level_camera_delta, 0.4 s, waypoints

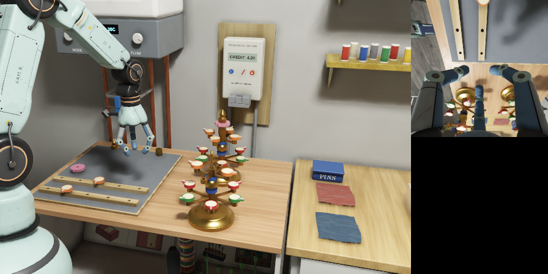R -223 507 1146, 4 100 -3, 69 0 72, 44, tips 0 -30 146, 26 15 146, -26 15 146. Base. Camera 676, 0 38 93, 100 0 0

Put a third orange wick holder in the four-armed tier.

R362578542502518498500t500500500i500500500m501500500 B500500500
